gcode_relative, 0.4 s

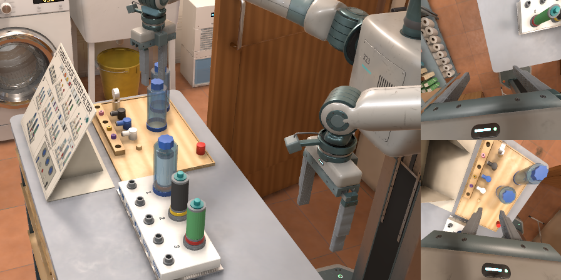R 596 -424 228, 0 0 -100, -92 -39 0, 50. L 467 352 307, 0 0 -100, 0 -100 0, 128. Base. Camera 1021 1113 1110, -31 -76 -57, -94 34 6

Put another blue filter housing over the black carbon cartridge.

T1 G91 G1 X-22.3 Y-48.8 Z-14.5 A0.3 B-0.3 C36.6 S50.3
T2 G91 G1 X-0.1 Y-0.3 Z0.2
